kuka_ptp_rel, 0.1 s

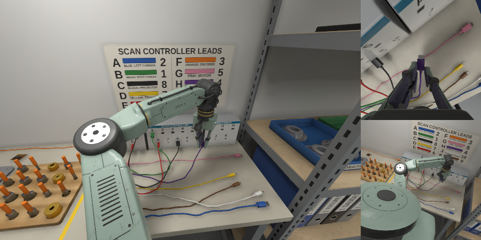R joints -31 108 80 92 -108 -96 -28, 726 -166 91, 3 -2 -100, -59 -81 0, 16. Torso joints 597. Base. Camera 246 -10 490, 86 -10 -49, -11 -99 0

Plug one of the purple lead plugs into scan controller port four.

PTP_REL {A1 -1.36, A2 0.58, A3 -0.15, A4 -0.32, A5 -0.33, A6 -0.26, A7 -5.53}
GRIP(0.1)
